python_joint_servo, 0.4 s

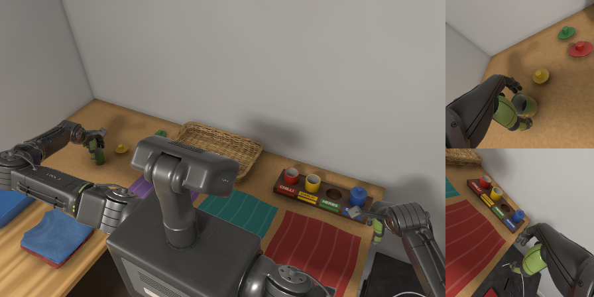R joints 60 92 -50 127 84 -62 21, 395 -339 141, 1 0 -100, 96 29 1, 43, tips 15 18 124, 24 76 126, 6 76 125, -10 40 66, -22 39 59. L joints 52 107 -73 87 89 -35 19, 337 686 50, 0 0 -100, -85 -52 0, 69, tips 15 -5 124, 23 -88 126, 6 -89 125, -10 -40 66, -21 -39 60. Torso joints 330. Base. Camera -290 -307 971, 63 41 -66, 51 -86 -5
right.servo_j([1.044, 1.602, -0.874, 2.208, 1.463, -1.084, 0.372])
right.gripper.move(0.043)
right.move_thumb(0.015, 0.018, 0.124)
right.move_index(0.024, 0.076, 0.126)
right.move_middle(0.006, 0.076, 0.125)
right.move_ring(-0.010, 0.040, 0.066)
right.move_little(-0.022, 0.039, 0.059)
left.servo_j([0.902, 1.863, -1.274, 1.520, 1.561, -0.609, 0.339])
left.gripper.move(0.069)
left.move_thumb(0.015, -0.005, 0.124)
left.move_index(0.023, -0.088, 0.126)
left.move_middle(0.006, -0.089, 0.125)
left.move_ring(-0.010, -0.040, 0.066)
left.move_little(-0.021, -0.039, 0.060)
torso.move(0.330)
base.move(0.000, 0.000, 0.000)

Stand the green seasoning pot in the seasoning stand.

right.move_thumb(0.015, 0.017, 0.124)
right.move_middle(0.006, 0.075, 0.125)
right.move_little(-0.021, 0.039, 0.059)
left.gripper.move(0.056)
left.move_thumb(0.015, -0.013, 0.124)
left.move_index(0.023, -0.082, 0.126)
left.move_middle(0.007, -0.081, 0.125)
left.move_ring(-0.010, -0.040, 0.067)
left.move_little(-0.020, -0.039, 0.060)
